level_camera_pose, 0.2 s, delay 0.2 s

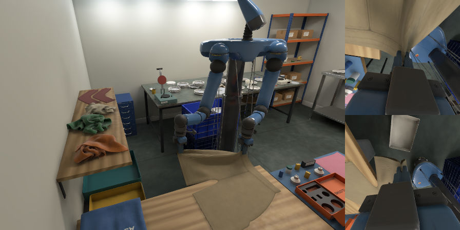R 38 745 1001, 0 100 0, -33 0 94, 4. L 473 803 1058, 0 100 0, -35 0 94, 9. Base. Camera 1676, -1 44 90, 100 2 0
R509686500500600500467500594004 L618701514500600500465500594009 B500500500

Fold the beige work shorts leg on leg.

R509687500500600500467499594001 L618701514500600500465500594005
